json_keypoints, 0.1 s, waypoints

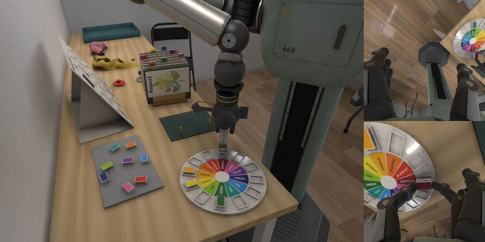R 361 -139 49, 1 0 -100, -92 -38 -1, 26, tips 0 -24 145, 23 78 145, 0 20 147, -23 78 146. L 443 200 319, 0 0 -100, 0 -100 0, 126, tips 0 76 145, 23 -74 147, 0 -74 147, -23 -74 147. Base. Camera 886 87 515, -68 -48 -56, -56 83 -3
{"right": {"points": [360.0, -138.5, 168.9, 382.4, -129.7, 49.0, 339.5, -147.5, 48.7], "thumb": [0.0, -23.7, 144.9], "index": [23.0, 77.5, 145.0], "middle": [0.0, 20.4, 146.7], "ring": [-23.0, 78.1, 145.5]}, "left": {"points": [443.5, 200.3, 438.8, 443.2, 127.2, 318.9, 443.1, 273.3, 318.8], "thumb": [0.0, 75.7, 144.9], "index": [23.0, -74.0, 146.6], "middle": [0.0, -74.0, 146.6], "ring": [-23.0, -74.0, 146.5]}, "base": [0.0, 0.0, 0.000]}

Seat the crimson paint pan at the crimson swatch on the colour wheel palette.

{"right": {"points": [357.5, -136.9, 166.3, 372.8, -129.9, 46.4, 343.7, -143.0, 46.2], "thumb": [0.0, -17.1, 143.5], "index": [23.0, 78.1, 145.2], "middle": [0.0, 10.5, 143.6], "ring": [-23.0, 78.0, 145.6]}, "left": {"points": [443.1, 199.6, 439.1, 443.0, 126.6, 319.1, 442.8, 272.7, 319.1]}, "base": [0.0, 0.1, 0.000]}
